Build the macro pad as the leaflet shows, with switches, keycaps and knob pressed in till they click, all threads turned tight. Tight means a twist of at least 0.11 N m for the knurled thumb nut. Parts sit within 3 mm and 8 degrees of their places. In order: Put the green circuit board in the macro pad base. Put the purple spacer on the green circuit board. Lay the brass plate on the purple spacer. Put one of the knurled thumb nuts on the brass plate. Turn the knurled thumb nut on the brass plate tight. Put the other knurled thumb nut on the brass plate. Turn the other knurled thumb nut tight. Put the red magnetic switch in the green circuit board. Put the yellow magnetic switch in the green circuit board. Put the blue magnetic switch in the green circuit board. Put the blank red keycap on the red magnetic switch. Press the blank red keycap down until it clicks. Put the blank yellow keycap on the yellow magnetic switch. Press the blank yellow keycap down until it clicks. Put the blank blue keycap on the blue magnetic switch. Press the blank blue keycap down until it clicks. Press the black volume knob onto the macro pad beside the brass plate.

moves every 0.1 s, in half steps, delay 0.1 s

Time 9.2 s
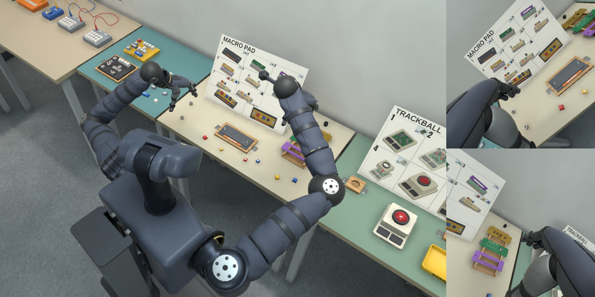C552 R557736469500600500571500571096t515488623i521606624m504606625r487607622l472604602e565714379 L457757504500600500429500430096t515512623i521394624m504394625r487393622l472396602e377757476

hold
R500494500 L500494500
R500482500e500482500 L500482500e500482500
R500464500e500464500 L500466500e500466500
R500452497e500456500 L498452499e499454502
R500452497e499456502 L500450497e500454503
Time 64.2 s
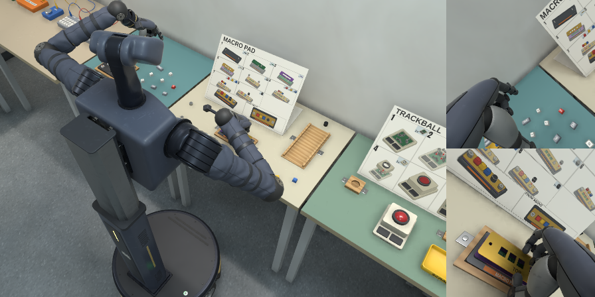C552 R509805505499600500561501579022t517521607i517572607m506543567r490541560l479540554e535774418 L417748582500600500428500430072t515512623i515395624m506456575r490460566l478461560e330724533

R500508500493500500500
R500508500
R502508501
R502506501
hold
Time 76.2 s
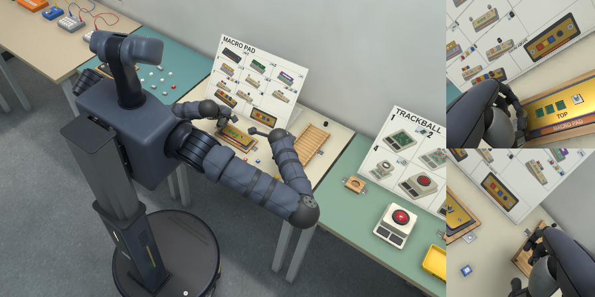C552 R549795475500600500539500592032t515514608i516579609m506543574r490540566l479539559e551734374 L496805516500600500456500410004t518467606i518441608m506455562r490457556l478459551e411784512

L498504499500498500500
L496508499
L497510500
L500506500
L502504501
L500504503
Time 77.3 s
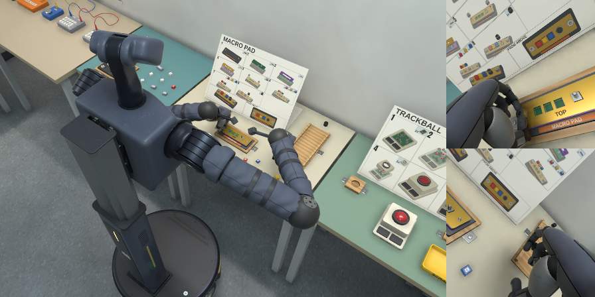C552 R549795475500600500539500592032t515514608i516579609m506543574r490540566l479539559e551734373 L495807516500600500457500410004t518467606i518441608m506455562r490457556l478459551e410785512

L502500501
L502500501
hold
L499502502
hold
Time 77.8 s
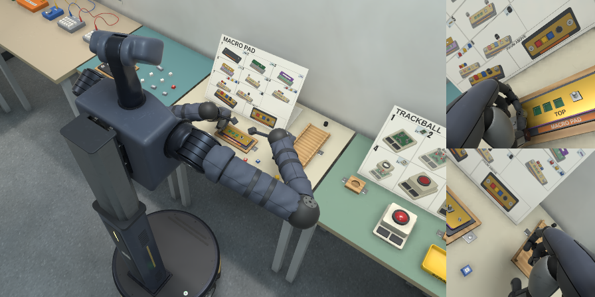C552 R549795475500600500539500592032t515514608i516579609m506543574r490540566l479539559e551734374 L496807516500600500457500410004t517467606i519441608m506455562r490457556l478459551e410785512

hold
L500500500500516500500
L500500503500536500500
L502500504500568500500t500495498i501508496e454480556
L503502502499596502500
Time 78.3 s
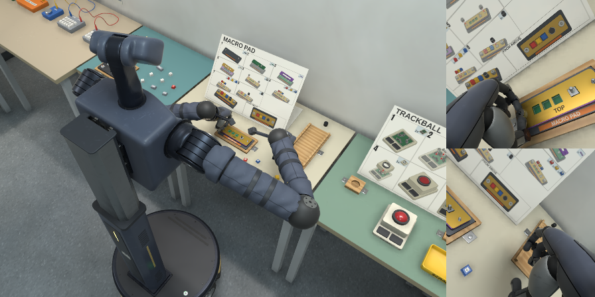C552 R549795475500600500539500592032t515514608i516579609m506543574r490540566l479539559e551734373 L496808516500600501446500416004t518467606i519441608m506455562r490457556l478459551e407784514

L503504502497608500500
L504504501497610500500
R500500500 L503504500498608499500
L503504500498604499500
L501504498499600502500
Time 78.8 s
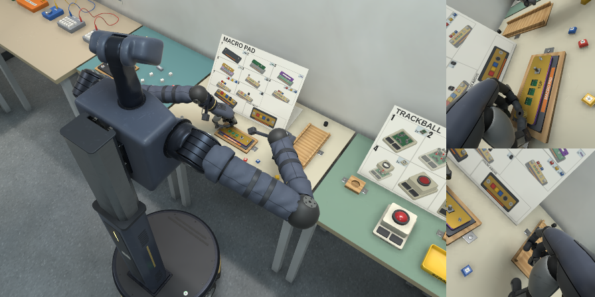C552 R549795475500600500539500592032t515514608i516579609m506543574r490540566l479539559e551734373 L497808516500600501400500498004t517467607i518441608m506455562r490457556l478459551e396772534

L501502498499600502500
L501504498499602502500
L500504497497606500500
L500504497497608500500
L498504496499610502500
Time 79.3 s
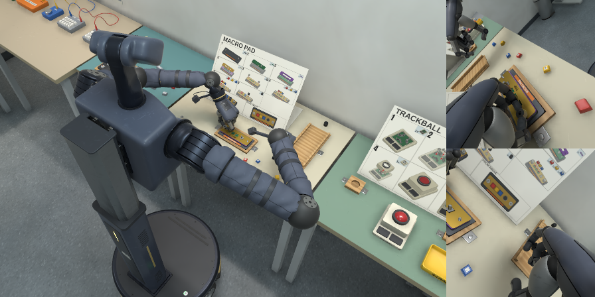C552 R549795475500600500539500592032t515514608i516579609m506543574r490540566l479539559e551734373 L498808515500600501441499581004t518467607i518441608m506455562r490457556l478459551e408759542

L498502496502612501500
L497502498500612500500
L497502498499588502500
L497502500500542503500
hold
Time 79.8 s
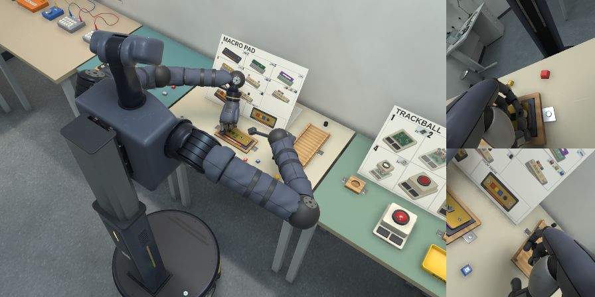C552 R549795475500600500539500592032t515514608i516579609m506543574r490540566l479539559e551734373 L498808514501600500534500594004t518467607i518441608m506455562r490457556l478459551e432751535

hold
hold
L499500502500500500500
hold
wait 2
L500500500500500500500
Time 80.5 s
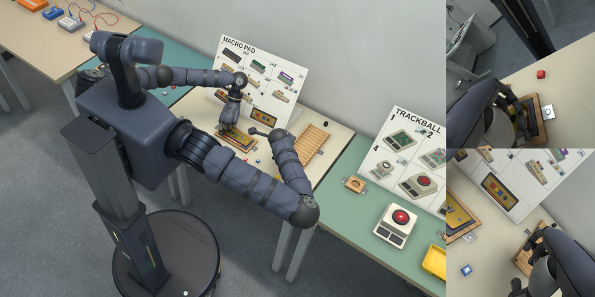C552 R549795475500600500539500592032t515514608i516579609m506543574r490540566l479539559e551734373 L497808514500600500539500592004t517467607i518441608m506455562r490457556l478459551e434751534

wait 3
L499500502500488500500t501496498i501505498
L499502502500470500500t500499499i500502499
L499502504502436501500t500501500i500499500
L499502504502404501500t500503500i500498500
L499500504501390498500t500504501i500497500e396534530
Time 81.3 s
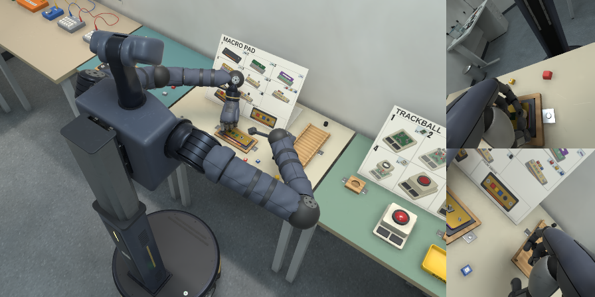C552 R549795475500600500539500592032t515514608i516579609m506543574r490540566l479539559e551734373 L497808515499600501514500599005t517468606i518440608m506455562r490457556l478459551e428754537

L499498504500388497500t500503500
L498498503500390497500t500501500
L497500500500392497500t500499500e417542491
L499498502500394497500t500499500e435550474
L497498500498396499500i499499500m500501502r500501502l500501502
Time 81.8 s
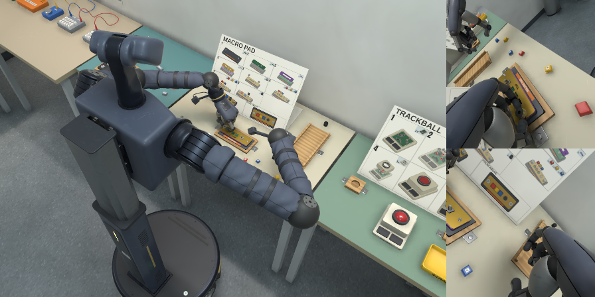C552 R549795475500600500539500592032t515514608i516579609m506543574r490540566l479539559e551734373 L497808516499600501422499562010t517471607i518437608m506455562r490457556l478459551e402763541

L497500500500396500500m500501506r500502504l500501503
L497502500500392500500i500499500m500500507r500503505e496562438
L498500499501388498500m500500506r500501506l501501505
L498500499502386501500m500500506
L498500499502386501500r500500504l500500503e562538429
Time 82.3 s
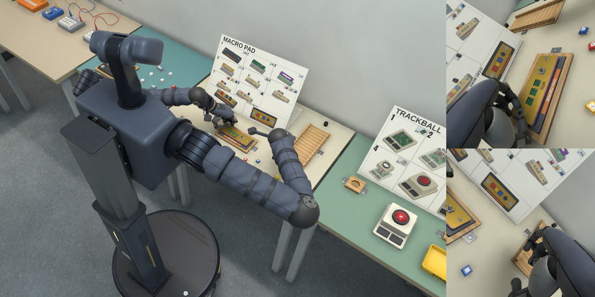C552 R549795475500600500539500592032t515514608i516579609m506543574r490540566l479539559e551734373 L496808516500600499406500467009t517470607i518436608m506456569r490460561l478460555e397778527

L497500498502388501500m500500503l500500502
L497500498502420501500r500500502
L498500496500466503500t501499499r500500501
Ll500500501
L500500500502500501500
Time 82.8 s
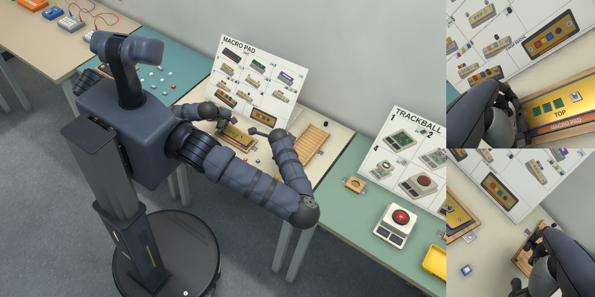C552 R549795475500600500539500592032t515514608i516579609m506543574r490540566l479539559e551734374 L496808516501600500457500410010t517471607i518436608m506456574r490460566l478461559e410785511

L500502500502500501500
hold
Li500502499
L500500500500508500500t500500501i501506499
L501500498500520500500e487494521
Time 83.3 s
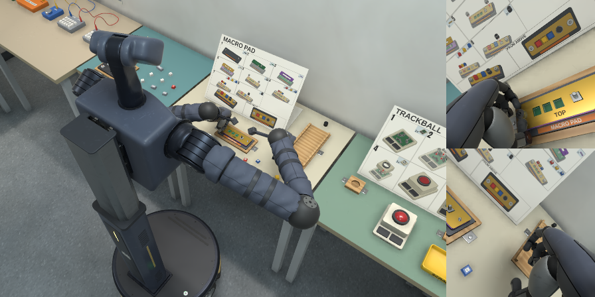C552 R549795475500600500539500592032t515514608i516579609m506543574r490540566l479539559e551734373 L496808516500600500457500410009t518470606i518436608m506456574r490460566l478461559e410785511

L502500501500552500500t500497499i500502499
L503500502499590502500t501489495i501507496m500500498r500500498l501500498
L502500501499612502500t501482491i502513492m500500497r500500497e437456583
L502500501498616499500t502483491i503513492m500500497l501500497
L503500500498614499500t501483492m500500497r500500497
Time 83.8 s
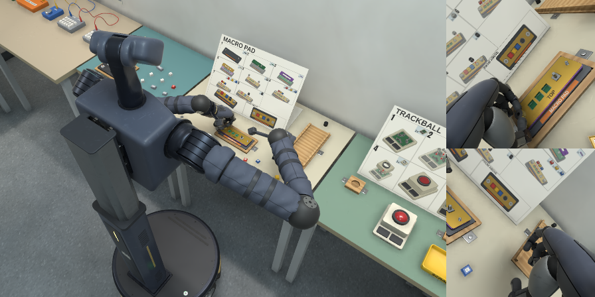C552 R549795475500600500539500592032t515514608i516579609m506543574r490540566l479539559e551734373 L496808516499600501413499451004t518468606i518441607m506456572r490460564l479461558e400779525

L503500500498608499500t501484492i503513493m500500497r500500497l500500498
L503500500498604499500t501486493m500500497l500500498
L504500498497602500500t501487493i501512494m500500497r500500497l500499498
L502500497499602502500t501488494i497511494m500500497l500499498
L501500496500604500500i497510495m500500497r500499497l500499498
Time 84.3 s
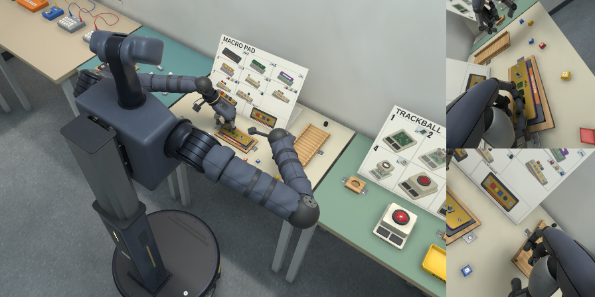C552 R549795475500600500539500592032t515514608i516579609m506543574r490540566l479539559e551734373 L497808516499600500413499548003t518467606i523441607m506456568r490460560l479460554e400763541

L502500497498606499500t502489495i501510495m500500497l500499498
L502500497498610499500t501490495i502509495l500499498e596462491
L501500496500614500500m500499498r499499499
L501500496502616501500t500491495
L499500494500608503500i501508495r500499499
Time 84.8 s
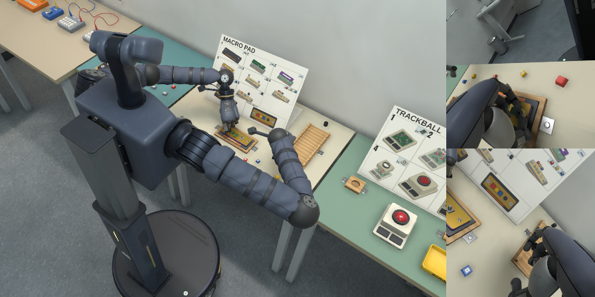C552 R549795475500600500539500592032t515514608i516579609m506543574r490540566l479539559e551734374 L497808515501600500496500600004t518467606i518440608m506456563r490459557l478459551e422754540

L500498497500568503500r500499499e562472473
L500498497t500491496
L500498497500504500500
hold
hold
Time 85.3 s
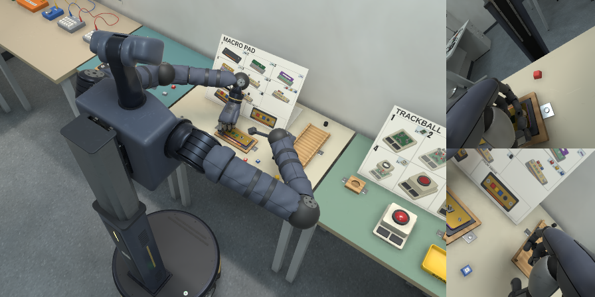C552 R549795475500600500539500592032t515514608i516579609m506543574r490540566l479539559e551734373 L497808514500600500546500589004t518467606i518440607m506455563r490458556l478458551e435748535

L500498500502488501500t500493497i501506497
L500500500502472501500t500498499i500502499
L502500501501436498500t500501500i500499500
L500500503501402498500t500503500i500498500
L499500504500388500500t500503501i500497500e396530537
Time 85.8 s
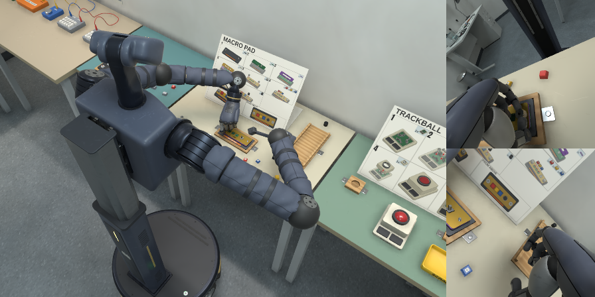C552 R549795475500600500539500592032t515514608i516579609m506543574r490540566l479539559e551734373 L497808515500600500522500598005t518468607i518440607m506455563r490458556l478458551e430751537

L498500506500386500500t501502500
L499500504501390498500m500500501r500500501
L499500502500396497500t500500499m500501505r500502503l500502504e415528504
L497500500498402499500m500501507r500503503
L496500502500406500500i500499500m500501507r500501505l500501502e448532486
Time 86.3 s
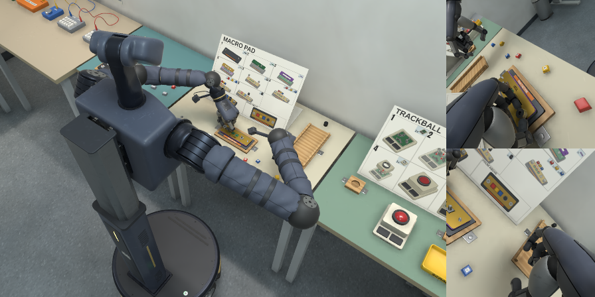C552 R549795475500600500539500592032t515514608i516579609m506543574r490540566l479539559e551734373 L497808516499600501427499569009t519470607i518437607m506456564r490458557l478459552e404758544

L496500502500406500500t499500500m500500506r500500504l501502503
L497500500500402500500m500500504r500501503
L499500502501400498500m500500503r500500502l501501503
L498502499501394498500r500500502
L497502500502386501500r500500502
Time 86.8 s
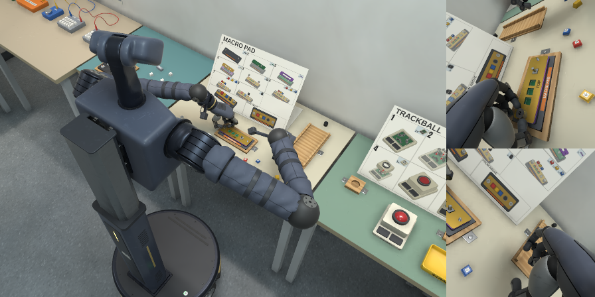C552 R549795475500600500539500592032t515514608i516579609m506543574r490540566l479539559e551734373 L497808516500600500401500485009t518470606i518436607m506457573r490460563l479462557e396770536

L497502500500382503500r500500502l500500501
L497502498500388503500
L498500496502428501500l500499501e555518449
L498500496502472501500t500499500
Ll500499501
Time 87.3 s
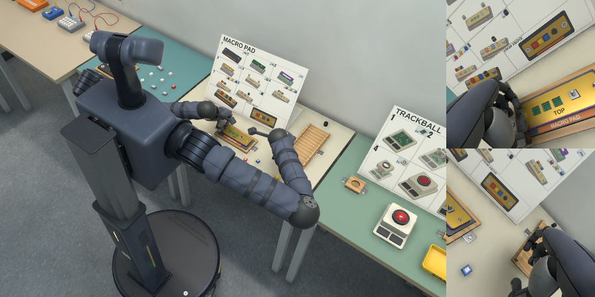C552 R549795475500600500539500592032t515514608i516579609m506543574r490540566l479539559e551734374 L496808516501600500455500411009t517471606i518436607m506457574r490460565l479462559e410782517

L497502500500500503500
L500502500500502503500i500503500
L501500498500512503500t501500500i500504501
L501500498500526500500t501500500i500504500
L500500503500556500500t500497499i500501499
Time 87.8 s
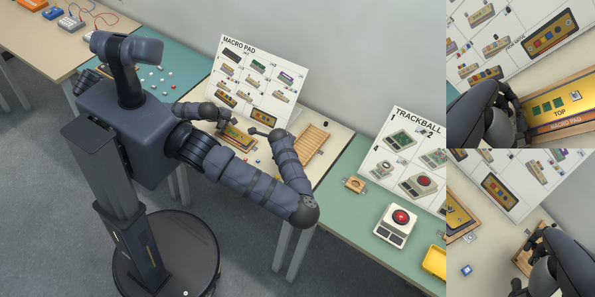C552 R549795475500600500539500592032t515514608i516579609m506543574r490540566l479539559e551734373 L496808516500600500454500411008t517470607i518438608m506457574r490460566l478461559e410782517

L500502503499586502500t500491496i501506496m500500498r500499498l501500498
L502500501500600500500t501485493i502511493m500500497r500500497e441456573
L502500501498604499500t502483492i503514492m500500497l501500497
L503498500497604500500m500500497r500500497
L503500500497604500500m500500497r500500497l500500498
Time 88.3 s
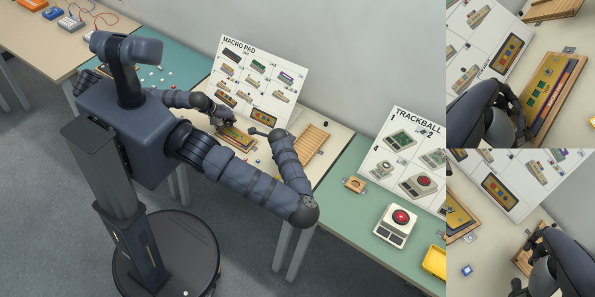C552 R549795475500600500539500592032t515514608i516579609m506543574r490540566l479539559e551734373 L496808516499600501405500468004t518467606i518440607m507457571r490460563l479461557e398773533

L504500498498602499500t501486493i503514493m500500497r500500497l500500498
L502500497498596499500t501487493i503513493m500500497r500500497l500500498
L502500497498594499500t501488494i501512494m500500497l500499498
L501500496500596500500t501489494i498511494m500500497r500499497l500499498
L501500496500598500500m500500497l500499498
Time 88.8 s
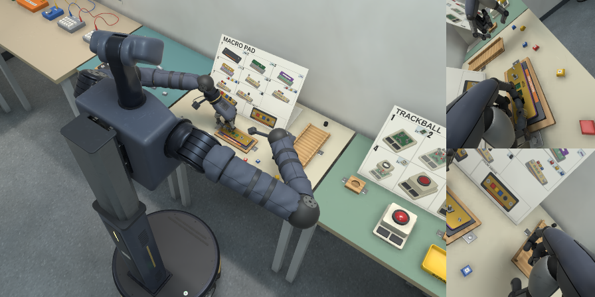C552 R549795475500600500539500592032t515514608i516579609m506543574r490540566l479539559e551734373 L497808516500600500418500557003t518466606i521440607m507457567r490460559l479460554e401758544

L501500496500600500500t501490494i501510494m500499498l500499498
L501500496500604500500t501490495m500499498r499499499e592466486
L498500496500604500500i502510495l500499499
L498500496500604500500m500499499r500498499
L497500498502604501500t501491495e592466459
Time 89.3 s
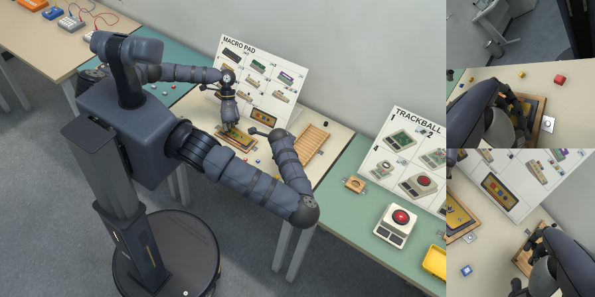C552 R549795475500600500539500592032t515514608i516579609m506543574r490540566l479539559e551734373 L497808515500600500500500600004t518467606i518440607m507456563r490459557l478459551e424751541

L497500498502580501500
L496500499500538500500i502509495
L497498500500510500500
hold
hold
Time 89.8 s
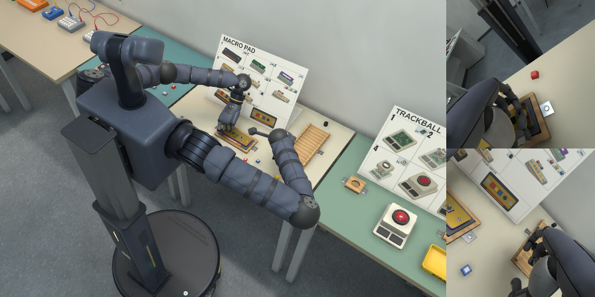C552 R549795475500600500539500592032t515514608i516579609m506543574r490540566l479539559e551734373 L497808514500600500554501584004t518467606i519440607m507455563r490457556l478458551e438746534

L499500502501488498500t500495498i500504498
L499500502501470498500t501500500i500501500
L500500503501440498500t500502500i500499500
L500500503500412500500t500503500i500497500e424522539
L499500504500396500500
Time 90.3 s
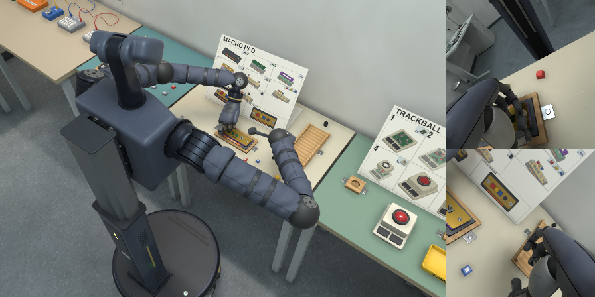C552 R549795475500600500539500592032t515514608i516579609m506543574r490540566l479539559e551734373 L497808514500600500532500595006t518468606i518439608m507455563r490457556l478458551e432748537

L499500504501394498500
L500500503500394497500i500499500m500500501
L500498503500396497500m500501502r500501502l500501501e412512522
L499498502498402499500m500501505r500500503l501502503
L499498502500410497500m500500506r500501503l501503503e439520502
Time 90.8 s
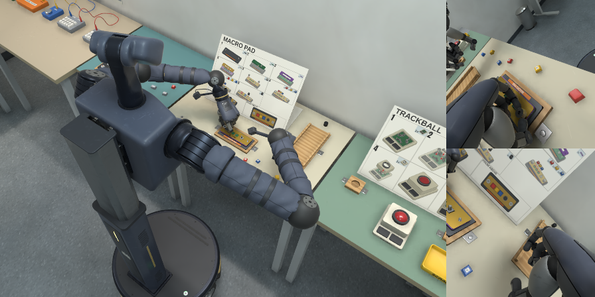C552 R549795475500600500539500592032t515514608i516579609m506543574r490540566l479539559e551734373 L497808516499600501433498574009t518470606i518437608m507455564r490458557l478459552e404754546

L497500500500414497500m500500506r500502507l501501505
L499498502498412499500t499500500m500500506
L499500502500410500500m500501505l500500503
L497500500500404500500i499500500r500500502l500500502
L497500500501398498500r499500502l500500502
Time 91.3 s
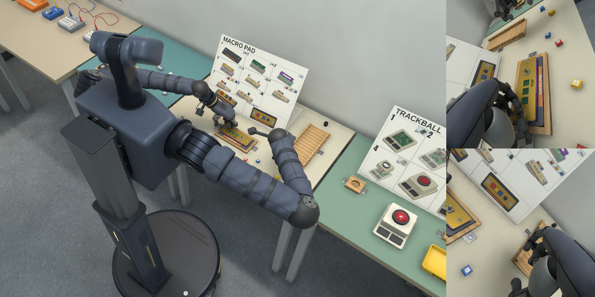C552 R549795475500600500539500592032t515514608i516579609m506543574r490540566l479539559e551734373 L497808516499600500400499508009t518470606i518436608m507456573r491460564l479461557e397761543

L497500500503396500500
L498500499502396501500r500500501l500500501
L498500499502394501500
L498500499502406501500
L498500496502448501500
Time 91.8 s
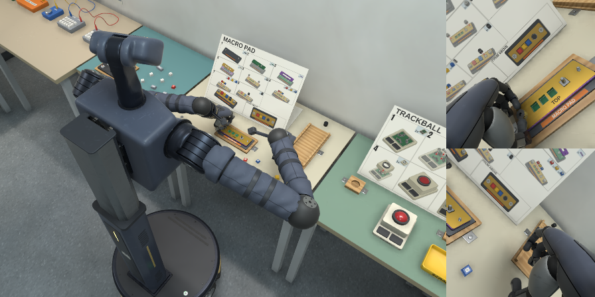C552 R549795475500600500539500592032t515514608i516579609m506543574r490540566l479539559e551734373 L496808516501600500437500422009t517470606i518436608m507457574r490460566l478461559e406777526

L498502499500484503500
Lt501500500
hold
L500500500500504500500i500505500
L501500498500514500500i501505500
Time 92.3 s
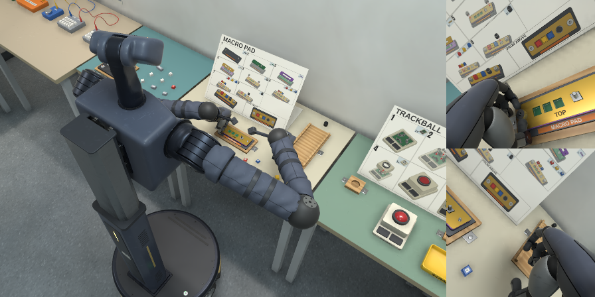C552 R549795475500600500539500592032t515514608i516579609m506543574r490540566l479539559e551734373 L496808516500600500457500410009t518470606i518436608m507457574r490460566l478461559e411780521

L502500501500532500500t500499500i500501500e479484529
L500500503499566502500t500492497i501504497m500500499r500500498l500500499
L502502501499594502500t501486494i502510494m500500497r500500497l501500497
L502500501500604500500t502482491i503514492
L503500502498606499500t501484492i502513493m500500497r500500497e455438568
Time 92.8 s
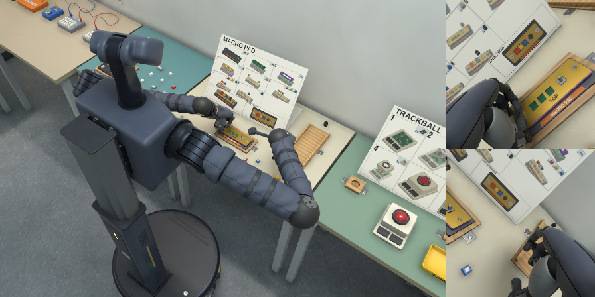C552 R549795475500600500539500592032t515514608i516579609m506543574r490540566l479539559e551734373 L496808516499600500421499439005t518468606i518441607m507457573r490460565l479461558e403774530

L504500501498604499500m500500497r500500497l501500498
L503500500498600499500t500485493m500500497l500500498
L503500500498594499500t500486493i503512493m500500497r500500497l500500498
L503500500500590500500t500488494i502511494m500500497r500500497l500500498
L503500500500588500500m500500497l500499498
